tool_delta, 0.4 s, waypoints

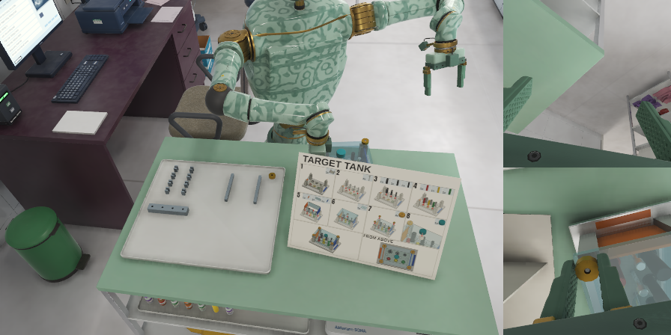R 130 944 874, 0 100 1, 5 -1 100, 22. L 574 825 1087, 10 92 -37, 96 0 28, 110. Base. Camera 1056, -6 73 68, 100 8 0

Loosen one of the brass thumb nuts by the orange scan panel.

R499500499501500425478 L500500500 B500500500
